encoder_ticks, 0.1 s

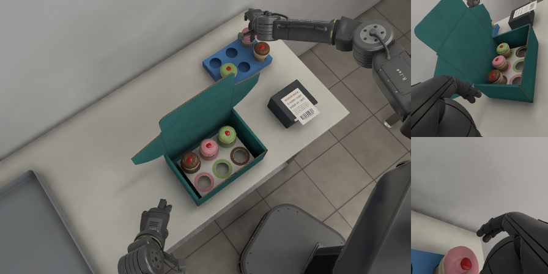R joints 78 46 -103 57 45 -53 85, 659 -472 115, 9 -10 -99, 66 -74 14, 69, tips 13 -1 105, 20 81 105, 6 80 105, -8 34 55, -18 33 50. L joints 107 66 -116 105 115 -46 -35, 499 239 238, 0 0 -100, -47 88 0, 79, tips 13 7 104, 20 -85 106, 5 -85 106, -8 -34 56, -18 -32 50. Torso joints 860. Base. Camera 371 253 1139, 18 -28 -94, -83 -55 1
2941,2576,873,2700,2565,1450,3017,69,13,-1,105,20,81,105,6,80,105,-8,34,55,-18,33,50,3265,2799,732,3244,3355,1525,1650,79,13,7,104,20,-85,106,5,-85,106,-8,-34,56,-18,-32,50,860,0,0,2048

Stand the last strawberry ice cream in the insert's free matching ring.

2915,2559,873,2670,2556,1472,3030,69,13,-1,105,20,80,105,6,80,105,-8,34,55,-17,33,50,3265,2799,732,3243,3355,1525,1650,79,13,7,105,20,-85,106,5,-85,106,-8,-34,55,-17,-32,50,860,0,0,2048
